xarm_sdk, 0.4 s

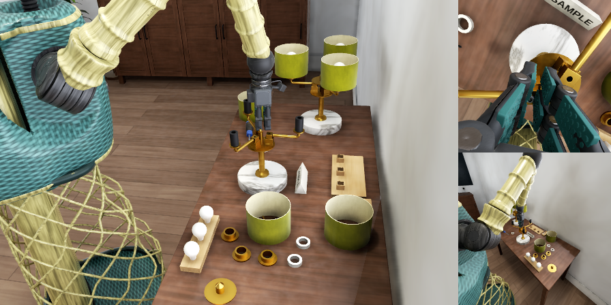R 650 -244 222, 0 0 -100, -42 -91 0, 9. Base. Camera 0 -1370 937, 35 77 -53, 89 -46 -7
arm.set_servo_cartesian([650.5, -244.2, 221.6, -179.9, 0.0, -25.1])
arm.set_gripper_position(69)
base.move(0.0, 0.0, 0.0)

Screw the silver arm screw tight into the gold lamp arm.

arm.set_servo_cartesian([650.6, -244.8, 221.3, -180.0, 0.0, -25.6])
arm.set_gripper_position(147)
base.move(0.1, 0.0, 0.0)
